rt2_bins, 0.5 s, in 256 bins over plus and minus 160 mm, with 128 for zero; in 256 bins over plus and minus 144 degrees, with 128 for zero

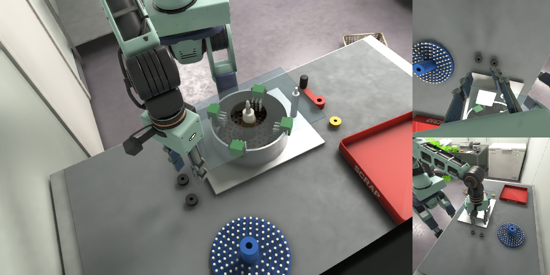R 641 -11 977, 1 0 -100, -69 -72 -1, 51. Base. Camera 1020 76 1578, -60 -5 -80, 11 98 -14

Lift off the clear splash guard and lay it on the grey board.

0 72 165 163 128 128 120 126 128 128 128
